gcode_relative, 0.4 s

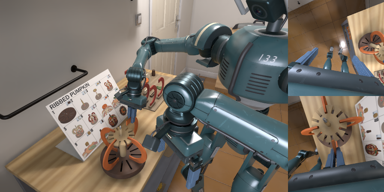R 422 -261 175, 19 11 -97, 50 -87 -1, 6. L 477 109 327, 0 0 -100, 0 -100 0, 110. Base. Camera 686 334 719, -41 -73 -54, -87 49 -1

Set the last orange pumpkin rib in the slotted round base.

T1 G91 G1 X2.5 Y5.6 Z-7.3 A0.0 B0.0 C0.0 S0.0
